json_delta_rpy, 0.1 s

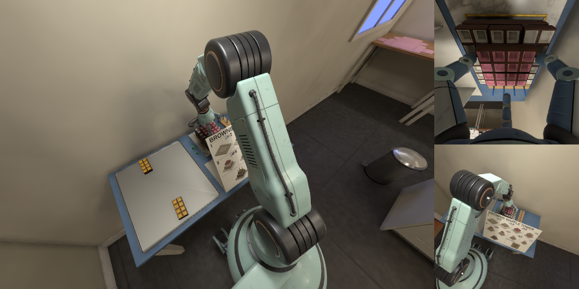R 509 -142 101, 0 -23 -97, 88 -47 12, 109, tips 0 -64 146, 54 31 147, -52 31 147. Base. Camera 32 166 700, 48 -36 -80, -60 -80 0

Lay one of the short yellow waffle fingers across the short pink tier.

{"arm": {"grip": 0.78}}
